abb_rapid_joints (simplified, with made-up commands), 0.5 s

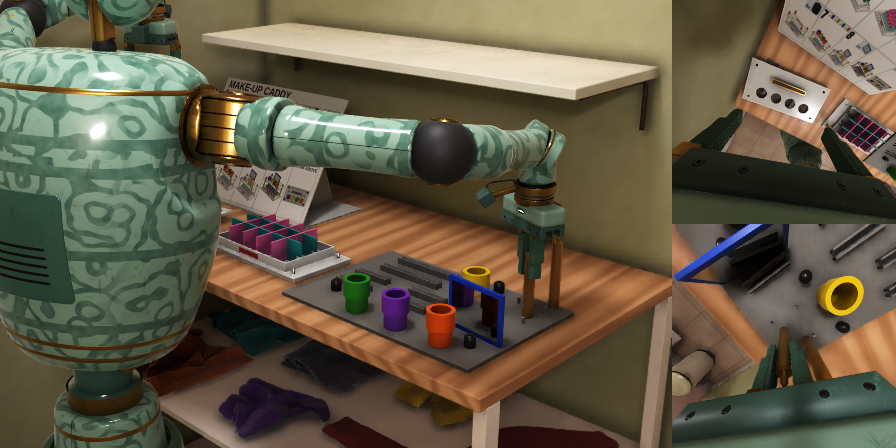R joints 82 89 -85 84 119 -95 -119, 384 -607 95, 0 0 -100, 62 79 0, 17. L joints 123 38 -104 66 151 -124 70, 575 312 320, 0 0 -100, 0 -100 0, 110. Torso joints 317. Base. Camera -1055 -1008 685, 83 44 -33, 47 -88 -1
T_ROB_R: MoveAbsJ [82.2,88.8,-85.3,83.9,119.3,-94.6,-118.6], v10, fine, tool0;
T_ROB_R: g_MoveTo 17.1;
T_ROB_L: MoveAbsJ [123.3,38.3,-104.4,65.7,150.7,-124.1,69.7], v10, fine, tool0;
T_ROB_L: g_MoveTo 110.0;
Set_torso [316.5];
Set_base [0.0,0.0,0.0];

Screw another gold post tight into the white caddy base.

T_ROB_R: MoveAbsJ [86.0,89.9,-79.9,90.6,123.0,-106.4,-112.3], v150, fine, tool0;
T_ROB_R: g_MoveTo 0.2;
T_ROB_L: MoveAbsJ [123.2,38.3,-104.4,65.6,150.7,-124.1,69.7], v10, fine, tool0;
Set_base [0.3,0.1,0.0];
